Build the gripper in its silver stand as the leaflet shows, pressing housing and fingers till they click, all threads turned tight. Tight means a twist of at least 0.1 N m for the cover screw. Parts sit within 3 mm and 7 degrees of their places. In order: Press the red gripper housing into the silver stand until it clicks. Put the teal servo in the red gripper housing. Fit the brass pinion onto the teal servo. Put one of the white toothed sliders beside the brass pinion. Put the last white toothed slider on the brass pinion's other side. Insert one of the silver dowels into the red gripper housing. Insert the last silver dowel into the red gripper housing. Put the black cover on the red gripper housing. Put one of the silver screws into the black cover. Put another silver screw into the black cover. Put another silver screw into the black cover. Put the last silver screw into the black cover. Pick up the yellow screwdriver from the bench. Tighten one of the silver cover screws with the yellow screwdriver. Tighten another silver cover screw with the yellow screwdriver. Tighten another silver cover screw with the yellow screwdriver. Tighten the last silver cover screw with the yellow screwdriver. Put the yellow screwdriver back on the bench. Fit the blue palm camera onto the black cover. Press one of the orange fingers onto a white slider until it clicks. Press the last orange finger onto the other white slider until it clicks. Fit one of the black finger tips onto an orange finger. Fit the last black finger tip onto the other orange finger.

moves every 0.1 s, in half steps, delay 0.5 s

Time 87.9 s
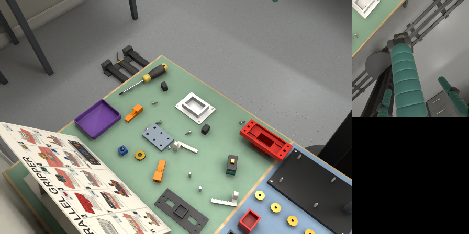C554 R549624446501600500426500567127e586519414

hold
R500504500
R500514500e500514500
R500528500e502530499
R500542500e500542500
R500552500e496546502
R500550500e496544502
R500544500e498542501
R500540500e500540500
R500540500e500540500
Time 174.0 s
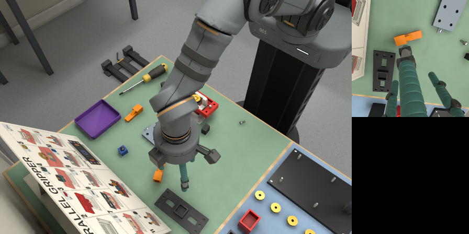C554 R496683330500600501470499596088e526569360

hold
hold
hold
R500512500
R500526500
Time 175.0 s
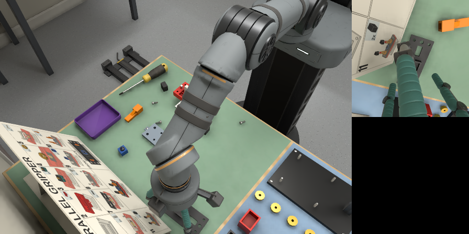C554 R495688309500600500461500592100e525585349

R500502500
hold
R500500500500500500468
hold
hold
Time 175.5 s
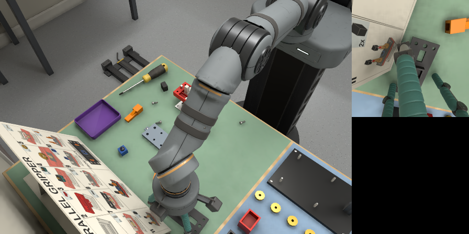C554 R495696309500600500462500592100e524590348

hold
hold
hold
hold
hold
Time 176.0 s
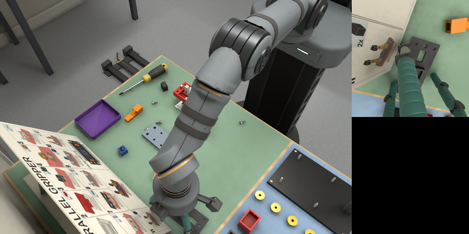C554 R495697309500600500462500592090e524590348

hold
hold
hold
R499490498
R500474500
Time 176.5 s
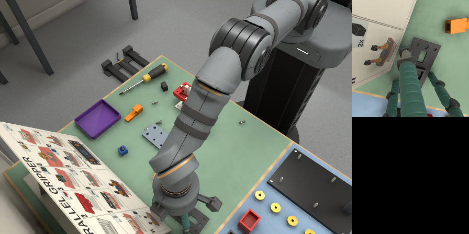C554 R495696309500600500461500592080e524590348

R502446504
R504426514
R504422540
R508432570
R512454595502502499500
R515474607502504499500e517436556
R515488613e515450557
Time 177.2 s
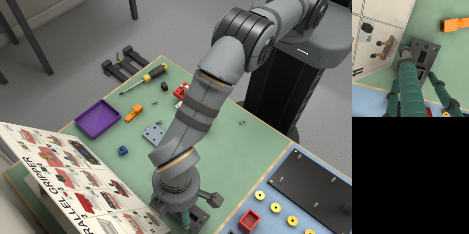C554 R495689309500600499461501592080e525585349

R515490613504504498500
R515492613504504498500
R515492613504504498500
R515492613504504498500
R515492613504504498500
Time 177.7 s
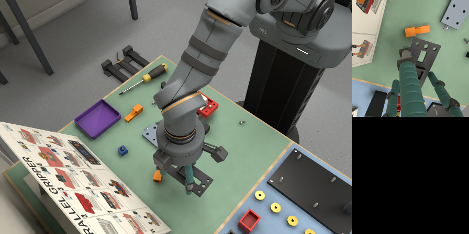C554 R498676331499600498463502593080e529564361

R514492614502504499500
R513492612502504499500
R515492611
R515494607504504498500
R511500587
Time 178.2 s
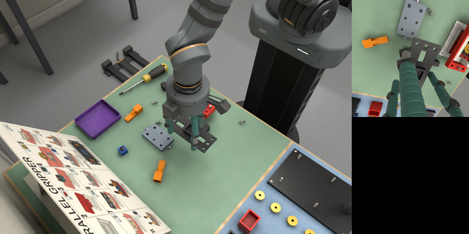C554 R502673360500600499466501594080e532553377

R507506562e497502529
R503510533e499510513
R503512512502500499500e501512502
hold
hold
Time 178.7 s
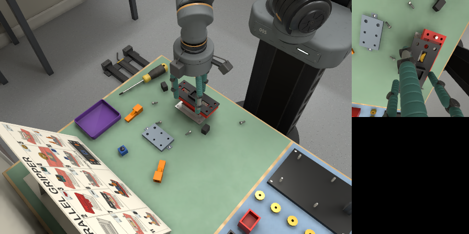C554 R506671389500600499469501595080e532546394

R498500501
hold
R500502500
R498506501
R499512503500498500500
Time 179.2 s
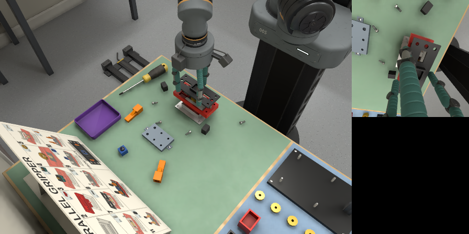C554 R506673395501600500469501595080e532547398

R499522503
R500528500
R500532500
R500532500
R502516499
R501502502
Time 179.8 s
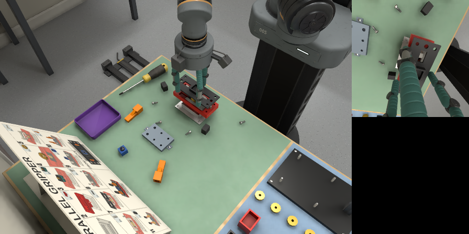C554 R506675395501600500469500595080e531548398

hold
hold
hold
R500500500
hold
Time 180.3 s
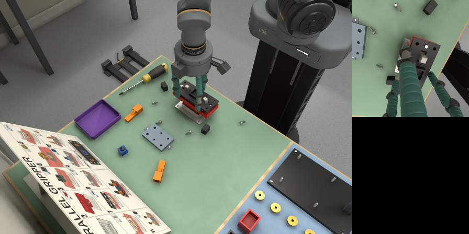C554 R506680395501600500468500595080e526551398

R500502500
R500506500
R500510500
R500510500
R500510500
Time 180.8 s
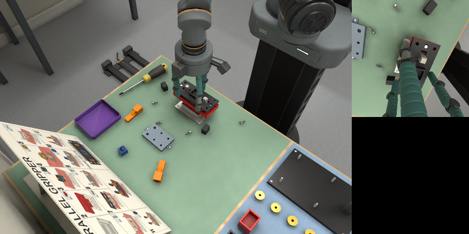C554 R506680395500600500469501595080e526551398

hold
hold
hold
R502504499
R500500500495500498513
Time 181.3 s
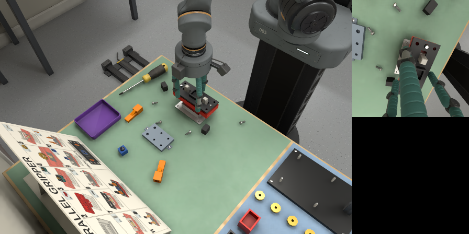C554 R506682395500600500469500595080e525552397

hold
hold
hold
hold
hold
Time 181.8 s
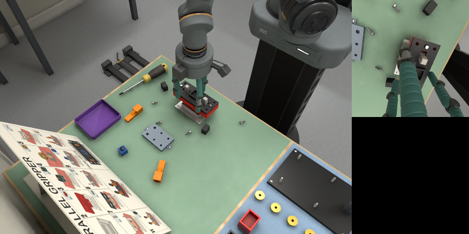C554 R506682395499600501469499595080e525552397

hold
hold
R502488499
R504474498502498499494
R519464488502488495500
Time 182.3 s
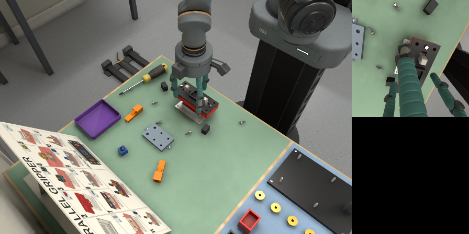C554 R506682395500600499469501595093e525552398

R535466474504476490485
R539476470506458482500
R538488473506442473489
R536494476505434470500
R536496478501434467488
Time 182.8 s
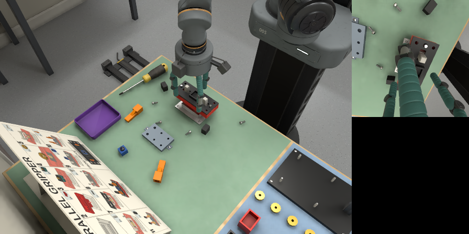C554 R506679395500600499468501595093e527550398

R536498478499436466500
R536498478495436463488
R536500478491438463500
R534500479488440462488
R534500479485442461500
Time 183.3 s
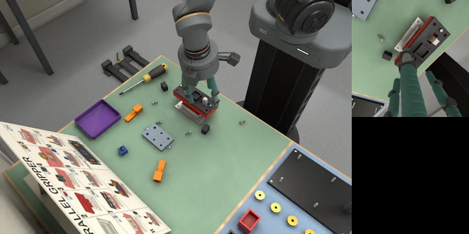C554 R516673389517598508433505574070e529549391

R536502476482444458487
R536504476479446457500
R534508479477450456482
R537520475479458461500
R537534475483468470486
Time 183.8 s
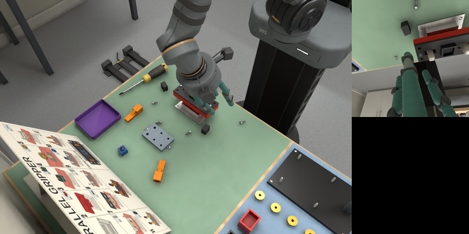C554 R525673383540589521409535524051e521555381

R529552481489482483500
R515562489
R503554497
R499538498
R498520501
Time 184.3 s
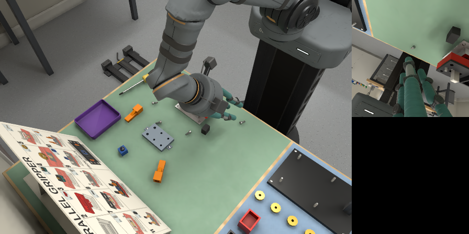C554 R535675377560574532430567475027e513568370

hold
hold
hold
R511504517
R520510533501498502500
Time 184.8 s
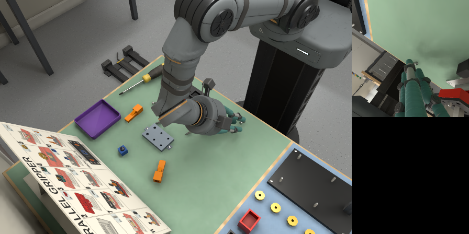C554 R539688374563570533438571467021e509581363

R525518537500496500500
R520526533500496500500
R511526521
R503518507
hold
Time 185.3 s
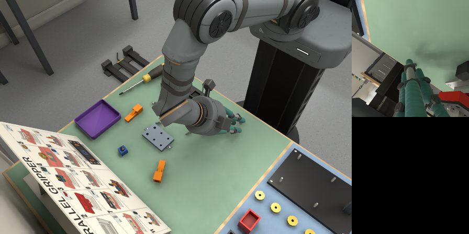C554 R539689376563571533438571467021e509581364

R500506500
R500506500500500500489
hold
hold
hold
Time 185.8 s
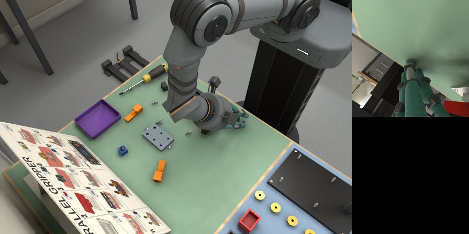C554 R543694383562570534438571466020e507584365

hold
hold
R501484497500500500507
R501460497
R500428500
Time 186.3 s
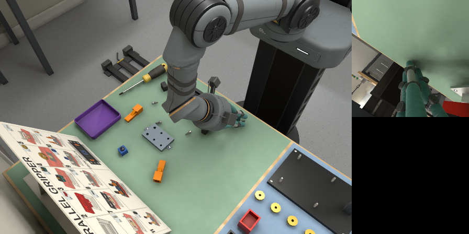C554 R543694383562570534438571466013e507585365

R495404504503502501500
R476402510511512506500
R459416515523524514500
R451444518537538521500
R453470518545546529500
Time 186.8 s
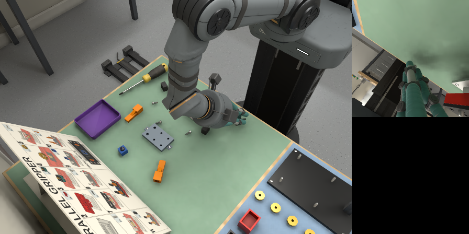C554 R543689382562571534438571466013e508581365

R455486517549552534500e505496511
R455494517548554536500
R455498517546554537500
R453500518545554540500
R452502516542554538500
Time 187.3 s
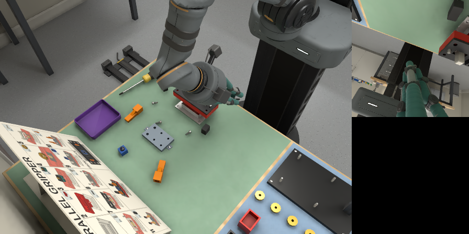C554 R535668386559573535424564493013e514562375

R457502516541556539500
R457502516539556540500
R455500517540556542500
R455500517537558541500
R454502515535558542500
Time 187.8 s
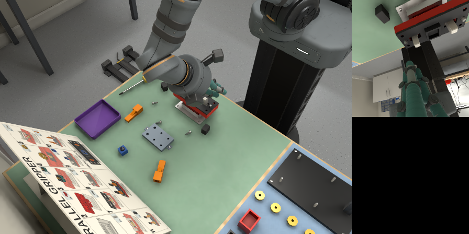C554 R523667390551577539420525555013e514562378

R455502517535558542500
R453502518533560542500
R449506517531560543500
R443512520528556540500
R446528521521538528500
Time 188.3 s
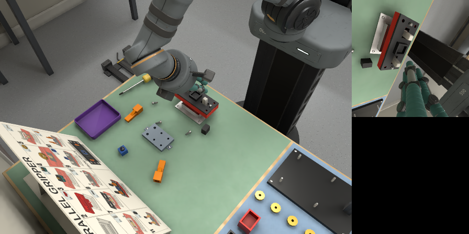C554 R511667394543580541460476588013e512562380

R453542518511520517500
R473540509503508507500
R490528502
R500514500
hold
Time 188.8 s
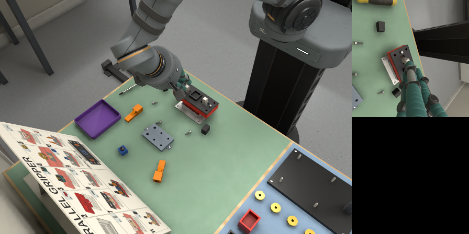C554 R497669399535583544522447582013e509565382

hold
hold
R498502501
R496504500503500501500
R496506500
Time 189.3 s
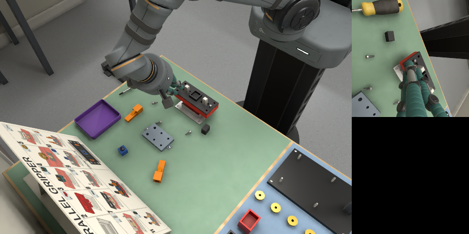C554 R492677401533583544529446579013e504571382

R497508499500500500500
R498506501
R500506500
R500504500
R500506500
hold
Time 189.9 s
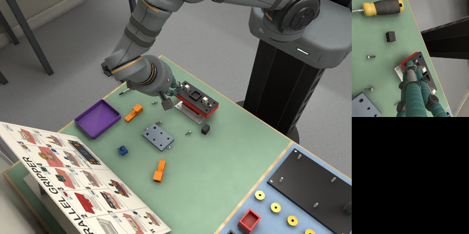C554 R491678401533583545530446578013e503572382

hold
hold
hold
hold
hold
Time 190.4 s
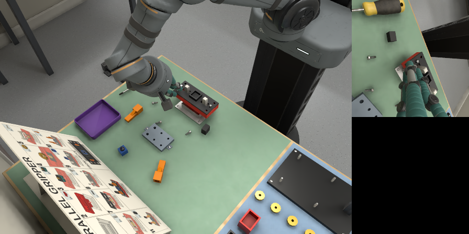C554 R491679401533583545530446579013e503573382

hold
R500498500
R497486503
R496476510497496499504
R493480518480482493500
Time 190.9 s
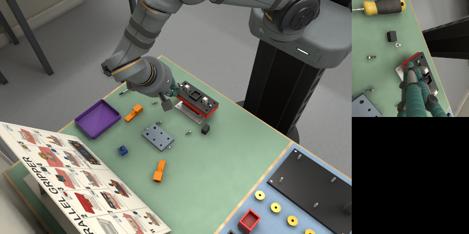C554 R491679401533583545530446579010e503573382

R489490524462464488500
R485498526453454485500
R488502523451450488500
R488504518451448492500
R488502518450448495500e502478562
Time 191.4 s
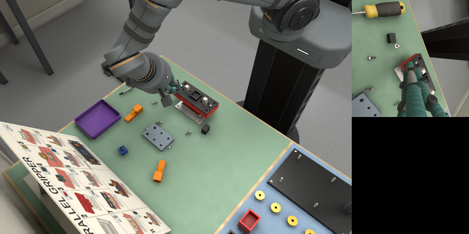C554 R490676402532584543527448581011e503571383

R489504520452448499500
R489506520453446502500
R489508520453444507500
R488510518455446511500
R488524523462452512500
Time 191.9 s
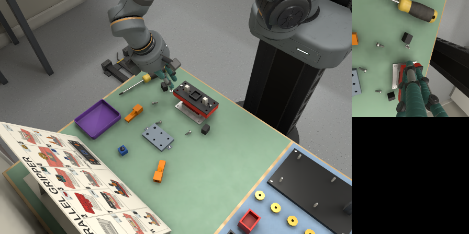C554 R487676408529594518482487597014e503562398

R488538523470462511500
R494544516483478505500
R498538505
R500522500
R500506500501500502500
